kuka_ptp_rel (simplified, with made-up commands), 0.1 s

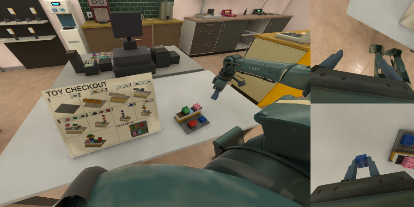R joints 99 89 -111 81 -88 79 -27, 365 -599 80, 0 0 -100, -33 95 0, 30. L joints 105 100 -80 131 105 -110 34, 261 400 247, 0 0 -100, 0 -100 0, 110. Torso joints 356. Base. Head -29 45. Camera 101 -39 507, 62 -34 -70, -48 -88 0

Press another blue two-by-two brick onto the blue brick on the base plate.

R: PTP_REL {A1 -0.16, A2 2.06, A3 1.08, A4 6.14, A5 -1.29, A6 1.19, A7 6.48}
R: GRIP(0.0)
